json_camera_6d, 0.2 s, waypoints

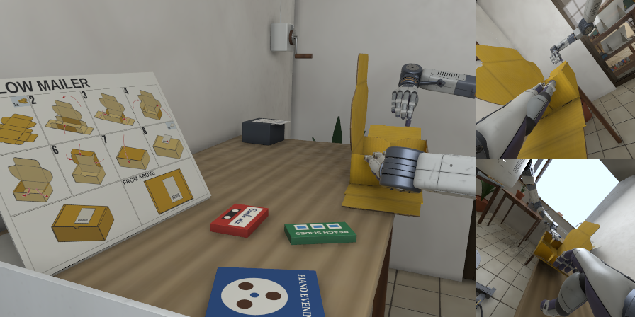R 543 -125 1340, -19 97 -17, -38 -24 -89, 71, tips 15 4 124, 21 89 126, 4 90 126, -12 90 122, -27 92 108. L 340 80 928, 11 69 72, -19 72 -67, 29, tips 56 -104 74, 26 -142 98, 4 -153 102, -18 -145 97, -40 -123 85. Base. Camera 1079, 0 -97 -24
{"right": {"position": [0.543, -0.125, 1.340], "rotation": [0.904, 0.107, -0.415, -0.382, -0.238, -0.893], "gripper": 0.071, "thumb": [0.015, 0.004, 0.124], "index": [0.021, 0.089, 0.126], "middle": [0.004, 0.090, 0.126], "ring": [-0.012, 0.090, 0.122], "little": [-0.027, 0.092, 0.108]}, "left": {"position": [0.340, 0.080, 0.928], "rotation": [0.977, 0.062, -0.205, -0.186, 0.720, -0.668], "gripper": 0.029, "thumb": [0.056, -0.104, 0.074], "index": [0.026, -0.142, 0.098], "middle": [0.004, -0.153, 0.102], "ring": [-0.018, -0.145, 0.097], "little": [-0.040, -0.123, 0.085]}, "base": [0.000, 0.000, 0.000]}

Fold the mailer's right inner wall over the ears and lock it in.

{"right": {"position": [0.524, -0.081, 1.350], "rotation": [0.904, 0.102, -0.416, -0.386, -0.229, -0.894], "gripper": 0.070, "thumb": [0.015, 0.004, 0.124], "index": [0.021, 0.089, 0.126], "middle": [0.004, 0.090, 0.126], "ring": [-0.013, 0.090, 0.122], "little": [-0.027, 0.092, 0.109]}, "left": {"position": [0.340, 0.090, 0.929], "rotation": [0.977, 0.050, -0.207, -0.183, 0.697, -0.693], "gripper": 0.026, "thumb": [0.056, -0.104, 0.074], "index": [0.031, -0.138, 0.103], "middle": [0.004, -0.153, 0.102], "ring": [-0.022, -0.139, 0.103], "little": [-0.040, -0.123, 0.085]}, "base": [0.000, 0.000, 0.000]}
